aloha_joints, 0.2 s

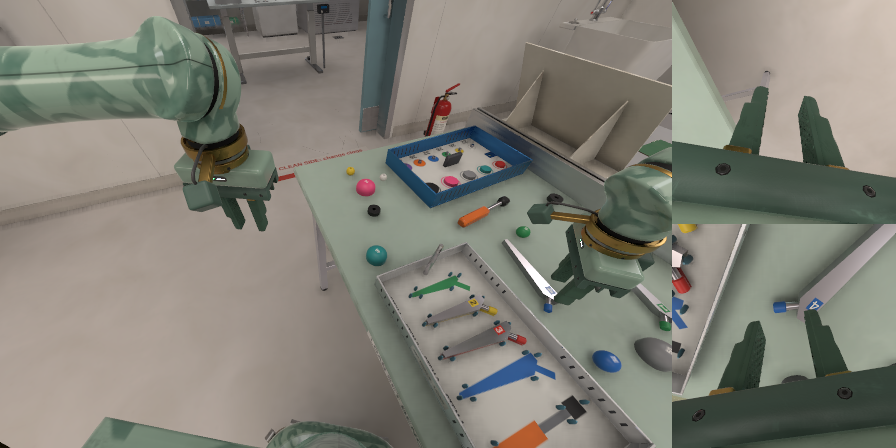R joints 117 68 -111 120 -127 107 -56, 432 -348 72, -5 -14 -99, 96 -29 -1, 35. L joints 118 49 -94 124 138 -110 112, 425 185 162, 0 -1 -100, -3 100 -1, 28. Torso joints 226. Base. Camera 192 11 456, 64 9 -76, 14 -99 0
[2.059, 0.850, -1.633, 2.165, 2.405, -1.922, 1.963, 0.25, 2.041, 1.191, -1.943, 2.099, -2.208, 1.866, -0.971, 0.32, 0.226, 0.000, 0.000, 0.000]

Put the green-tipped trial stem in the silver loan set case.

[2.059, 0.849, -1.634, 2.164, 2.405, -1.923, 1.962, 0.25, 2.045, 1.221, -1.966, 1.899, -2.241, 1.948, -0.938, 0.32, 0.226, 0.000, 0.000, 0.000]
